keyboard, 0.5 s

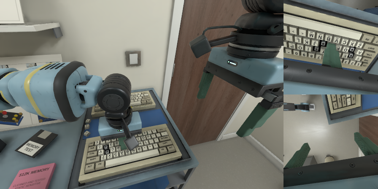R 175 171 190, 0 100 -1, -22 1 97, 110. L -59 350 212, 0 100 0, -97 0 -23, 0. Camera 401, 0 57 82, 100 0 0

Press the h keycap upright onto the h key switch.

L> a4 r3 w96 q9 z25
